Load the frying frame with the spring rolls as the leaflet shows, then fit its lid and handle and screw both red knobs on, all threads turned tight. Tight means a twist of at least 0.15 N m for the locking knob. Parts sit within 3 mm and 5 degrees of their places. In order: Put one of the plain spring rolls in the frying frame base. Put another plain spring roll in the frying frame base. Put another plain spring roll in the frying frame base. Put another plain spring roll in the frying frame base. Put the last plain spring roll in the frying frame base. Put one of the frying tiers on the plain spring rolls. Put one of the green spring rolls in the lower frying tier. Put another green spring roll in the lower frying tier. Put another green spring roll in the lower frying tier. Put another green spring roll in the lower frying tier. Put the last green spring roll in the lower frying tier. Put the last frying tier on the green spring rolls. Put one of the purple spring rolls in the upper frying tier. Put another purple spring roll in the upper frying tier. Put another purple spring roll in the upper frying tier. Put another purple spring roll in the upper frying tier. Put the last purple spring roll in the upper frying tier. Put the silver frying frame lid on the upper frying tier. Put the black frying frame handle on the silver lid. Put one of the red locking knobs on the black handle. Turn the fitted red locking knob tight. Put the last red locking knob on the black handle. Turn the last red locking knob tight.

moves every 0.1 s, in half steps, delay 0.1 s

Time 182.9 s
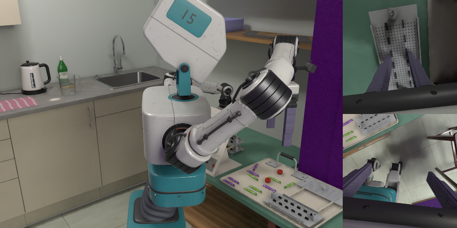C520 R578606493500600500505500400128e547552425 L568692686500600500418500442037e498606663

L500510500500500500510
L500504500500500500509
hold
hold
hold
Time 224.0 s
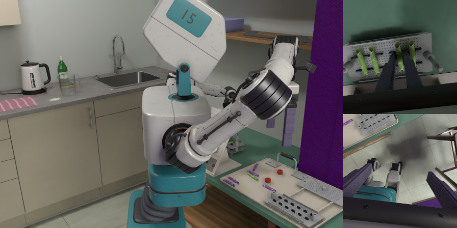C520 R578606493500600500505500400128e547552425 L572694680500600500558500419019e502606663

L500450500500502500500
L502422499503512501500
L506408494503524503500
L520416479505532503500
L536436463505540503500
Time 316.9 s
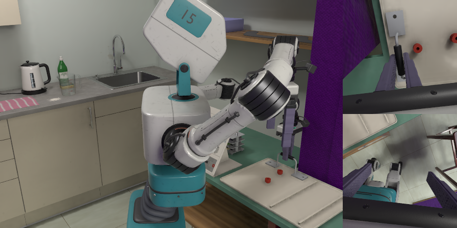C520 R577606492500600500504500400128e546552425 L630688613501600500419501441017e559609636

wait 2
L500488500
L500470500
L498438501
L493414504
L476410516
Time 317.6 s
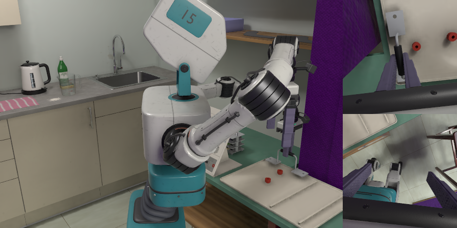C520 R577606492500600500504500400128e546552425 L629681613501600500419501441015e558606637

L456420531
L438444548e443472550
L426466558
L422478565
L425478573
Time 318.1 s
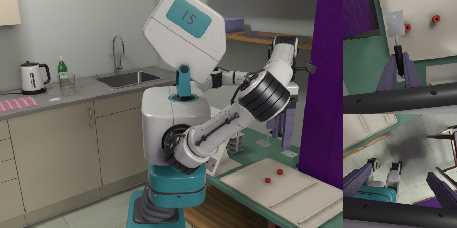C520 R577606492500600500504500400128e546553425 L618664622501600500419501441015e545598649

L431478577
L436478580
L441478584
L448478586
L456478590
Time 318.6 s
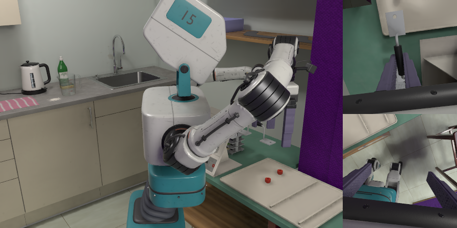C520 R577606492500600500504500400128e546553425 L599658642501600500419501441015e524600659

L462478595
L467476597
L474476599e480492502
L480480599
L484484598
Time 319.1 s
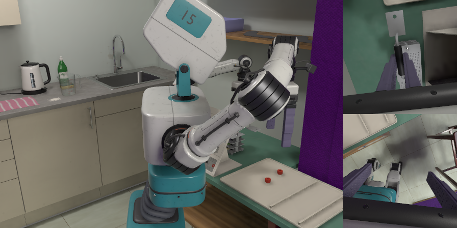C520 R577606492500600500504500400128e546553425 L588651668501600499419500441015e514600662

L489504583
L494524565
L498532539
L501528515502502499500
L501516502
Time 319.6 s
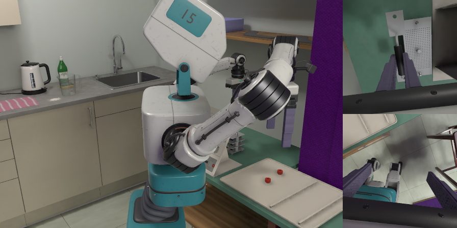C520 R577606492500600500504500400128e546552425 L584653691500600499419500441015e516600661

hold
hold
hold
hold
L480500492
L457502485
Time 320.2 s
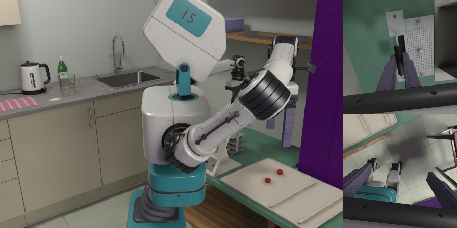C520 R577606492500600500504500400128e546552425 L584656691501600500419501442015e516600662

L437506481
L430512479499502498500
L448516481
L471516488
L490512495
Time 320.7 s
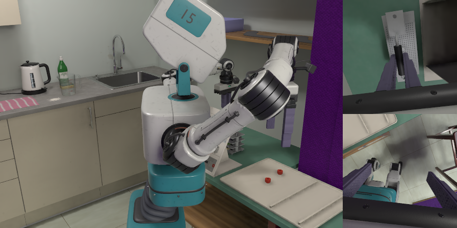C520 R577606492500600500504500400128e546552425 L569659686502600501418502443015e498604663

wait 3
L500498500
hold
hold
L501506502
L499514503
L499520503
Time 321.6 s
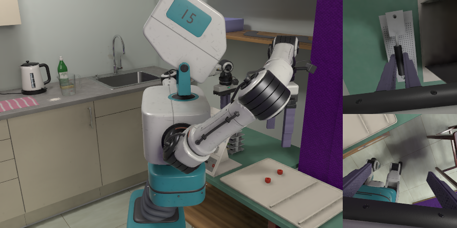C520 R577606492500600500504500400128e546552425 L568660686502600500418501442015e496605663

L500520500
L500520500502500499500
L500516500
L500508500
hold
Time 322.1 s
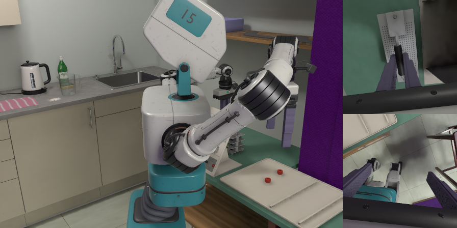C520 R577606492500600500504500400128e546552425 L568665686502600501418502442015e495605663

hold
L500504500500500500519
hold
hold
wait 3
L498488501
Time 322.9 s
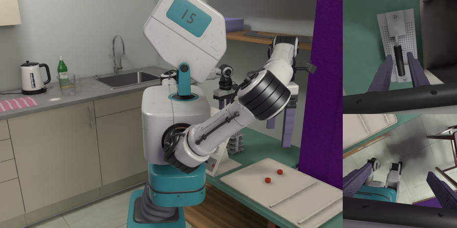C520 R577606492500600500504500400128e546552425 L568666686502600501418502442034e495605663

L498466501
L500456500
L502460499
L500474500
L500488500
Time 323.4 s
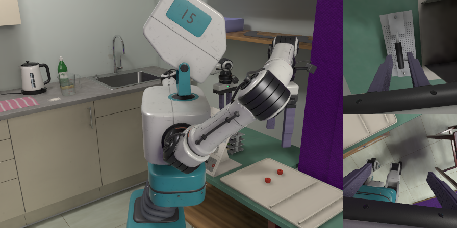C520 R577606492500600500504500400128e546552425 L568657686502600501418502442034e496605663

hold
hold
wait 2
L500518500499500503500
L500534500
L500538500499500503500
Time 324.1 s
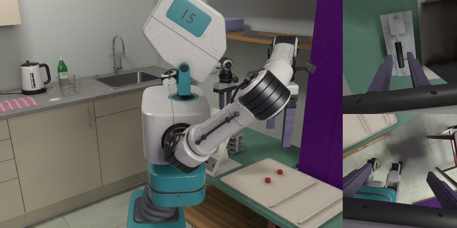C520 R577606492500600500504500400128e546552425 L568657686502600501418502442034e497604663

L500532500
L500522500
L500512500
hold
hold
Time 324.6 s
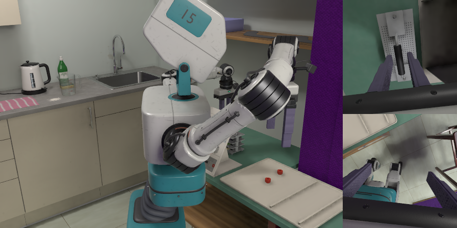C520 R577606492500600500504500400128e546552425 L568665686500600500418500442034e497605663

L500500500499500498466
hold
L500500500500500500500
hold
hold
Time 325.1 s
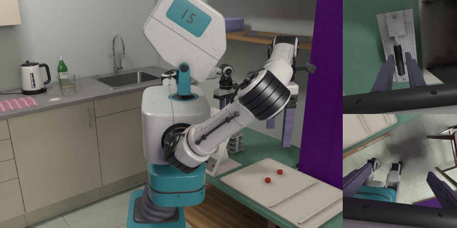C520 R577606492500600500504500400128e546552425 L568665686501600500418501442016e496605663

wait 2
L501498497500498500500
L501498497500496500500
hold
L499498503500502500500
L497500503500504500500
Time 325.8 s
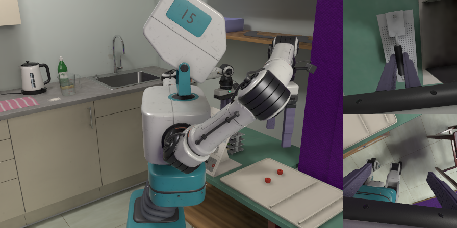C520 R577606492500600500504500400128e546552425 L568665686500600500419500441015e497605663

L497500503500504500500
L498500501
L500500500500498500500
L501500497500500500500
L503500497500502500500
L502500499
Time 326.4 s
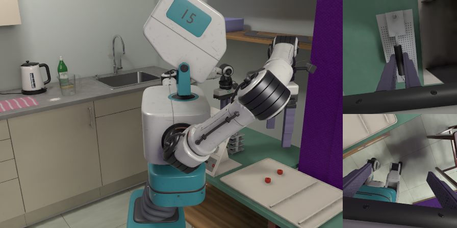C520 R577606492500600500504500400128e546552425 L568665686501600500418500443015e496605663

L499500503502498499500
L497500503502496499500
L497500503501494502500
L501500502501498502500
L500500500500502500500
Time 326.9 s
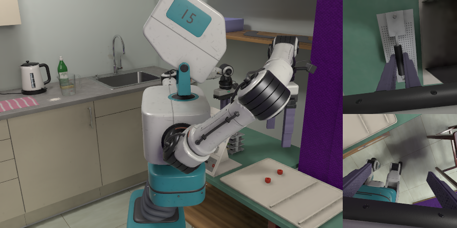C520 R577606492500600500504500400128e546552425 L568665686500600500419500441015e496605663

L500502500
L500502500502500499519
hold
hold
hold
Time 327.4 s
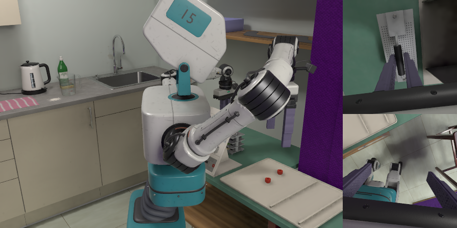C520 R577606492500600500504500400128e546552425 L568666686501600500419501442030e496605663

L502496499
L499478498
L499460498
L500456500
L500464500
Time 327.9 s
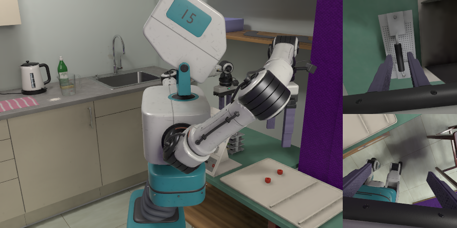C520 R577606492500600500504500400128e546552425 L568661686501600500419501442034e496604663

L500480500
hold
hold
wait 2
L506488492500498500500
L515478476500492500500
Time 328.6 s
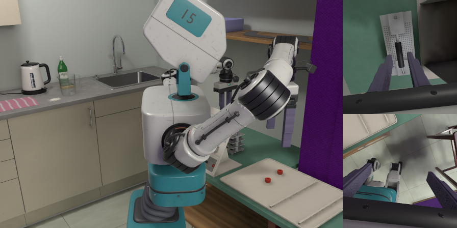C520 R577606492500600500504500400128e546552425 L568656686501600500419501442034e497604663

L532484450500474500500
L546498428498456501500
L553512417498444501500
L554522415500438500500
Re500500500 L554526415500438500500e545490496
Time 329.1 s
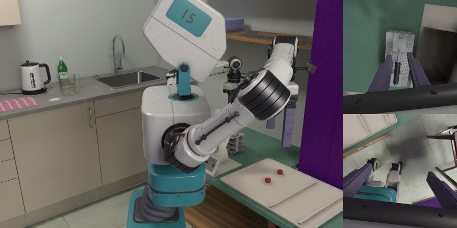C520 R577606492500600500504500400128e546552425 L576654674501600500435500424034e504603663

L554528415498438501500
L555526417499436498500
L552530416499436498500
L553530417499436498500
L555528417497436499500
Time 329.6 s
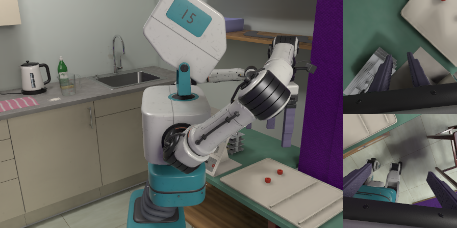C520 R577606492500600500504500400128e546552425 L593662648500600501496501400034e519601661

L555528417497436499500e569492473
L555528417499438498500
L553530417499438498500
L551536418499436498500
L550542422499436498500
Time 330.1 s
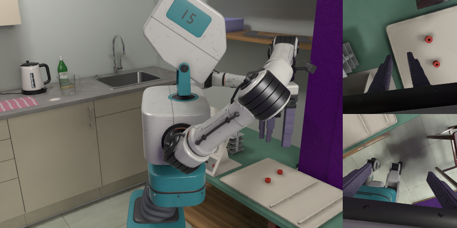C520 R577606492500600500504500400128e546552425 L608670625500600500554500416034e538600653

L548550428499438498500
L539560439500446500500
L527564455500458500500
L515552476499476498500
L508534491499490498500
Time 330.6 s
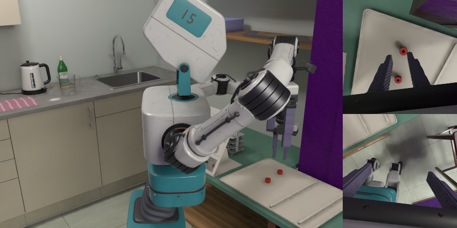C520 R577606492500600500504500400128e546552425 L619684607499600500587501452034e554606641

L502516499
L500506500
L500500500
hold
hold
L500512500500512500500
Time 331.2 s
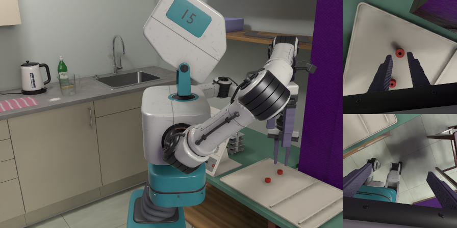C520 R577606492500600500504500400128e546552425 L620690605500600500591500459034e555608640

L500524500500522500500
L500532500500530500500
L500534500500532500500
L502536499500524500500
L500536500499512498500
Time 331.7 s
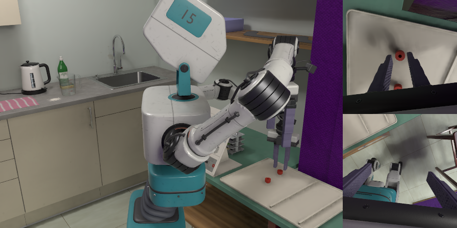C520 R577606492500600500504500400128e546552425 L620696605500600500580500441034e556610639

L500526500
L500514500500500500500
L500506500
hold
L501500502500500500484
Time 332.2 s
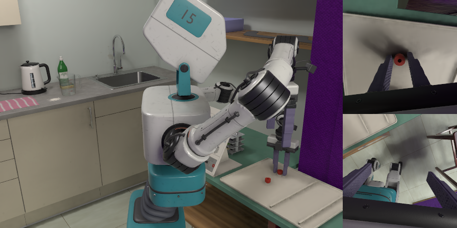C520 R577606492500600500504500400128e546552425 L620702605500600500577500436034e556613638

hold
hold
hold
hold
hold
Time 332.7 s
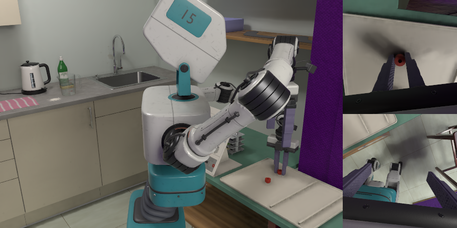C520 R577606492500600500504500400128e546552425 L620702606500600500577500436024e556613638

hold
L500500500500500500492
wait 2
L500474500
L499448503500496500500e491472511
L489424516500478500500e480462523
L479412532500456500500e469460533
L469418552500438500500e455466542
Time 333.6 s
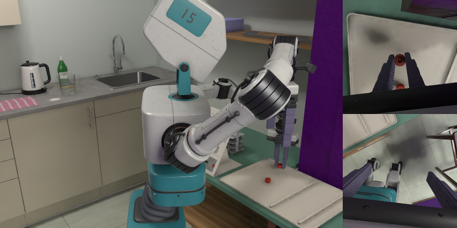C520 R577606492500600500504500400128e546552425 L619692607501600500581500442023e554608641

L459430566499428503500e445470543
L452444577499424503500
L450454584501422502500
L448458586501422502500
L446460587498422501500
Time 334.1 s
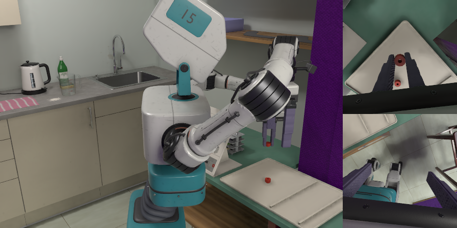C520 R577606492500600500504500400128e546552425 L608674626501600500600499506023e538601653

L446462587500422500500
L448464586501422502500
L448466586501422502500
L446468587501424502500
L448476584501432502500
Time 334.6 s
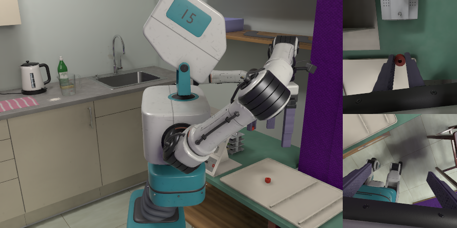C520 R577606492500600500504500400128e546552425 L593663650501600500568499573023e518601661

L453486576500444500500
L469502552500468500500
L484514528501488502500
L496512512
hold
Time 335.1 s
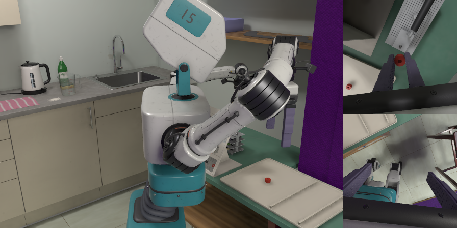C520 R577606492500600500504500400128e546552425 L583661666501600500533500594023e508603663

hold
L499500498
hold
hold
L494518502
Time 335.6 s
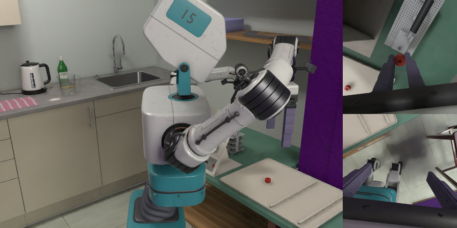C520 R577606492500600500504500400128e546552425 L582662667500600500532500595023e508603663

L491538505
L493552504
L496556501
L498546501
L500530500
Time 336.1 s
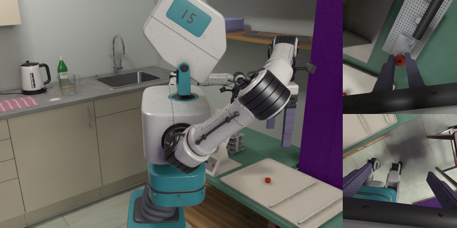C520 R577606492500600500504500400128e546552425 L581672667500600500532500595023e506604663

L500522500
L500518500499506498500
L500510500500544500500
L501504502500586500500
L501504502500604500504
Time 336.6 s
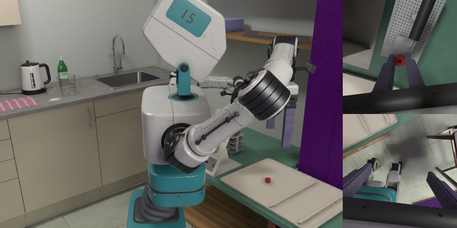C520 R577606492500600500504500400128e546552425 L581678667500600500545500589023e506604663

L501504502502608499500
L501504502502608499500
L501504502500608500500
L502504499500608500500
L502504499502608499500
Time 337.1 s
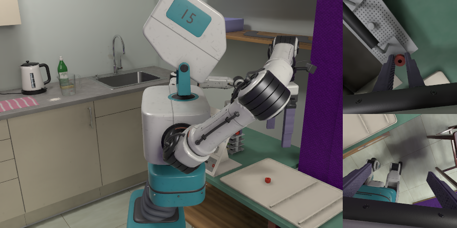C520 R577606492500600500504500400128e546552425 L581678668500600500600500499023e506605663

L500504500502608499500
L500504500500608500500
L500504500501608502500
L500504500501608502500
L500502500500608500500
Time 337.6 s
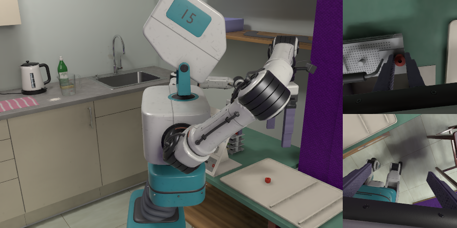C520 R577606492500600500504500400128e546552425 L581678667500600500551500414023e506605663

L500502500500608500500
L500502500500608500500
L500502500500608500500e501496502
L500502500502608499500
L500502500502606499500
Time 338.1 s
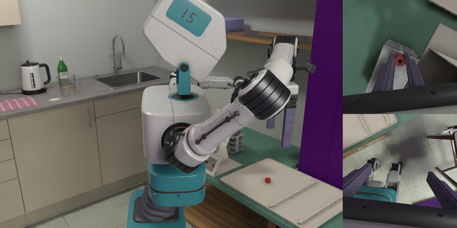C520 R577606492500600500504500400128e546552425 L581678667501600500462500407023e506605663

L498502501500606500500
L498502501501606502500
L498502501503606501500
L498502501502608499500
L499502503500608500500
